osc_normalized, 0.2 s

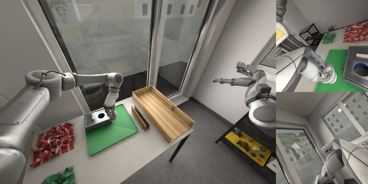R 525 -396 513, 94 29 -17, 34 -87 37, 104, tips 9 -10 133, 25 112 135, 7 113 135, -11 113 131. L 577 183 182, 0 0 -100, 97 -25 0, 7, tips 16 -37 134, 25 -61 136, 6 -61 135, -11 -45 61. Base. Camera 141 -2 720, 77 0 -64, 0 -100 0

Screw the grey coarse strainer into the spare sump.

[0.001, 0.002, 0.000, 0.000, 0.000, 0.000, -1.00, 0.000, 0.000, 0.000, 0.000, 0.000, 0.000, 0.000, 0.000, 0.000, 0.000, 0.000, 0.000, 0.081, 0.158, 0.001, 0.007, -0.001, 0.497, 1.00, -0.004, 0.004, 0.006, 0.000, 0.000, 0.000, 0.000, 0.000, 0.000, 0.000, 0.000, 0.000, 0.000, 0.000, 0.000]
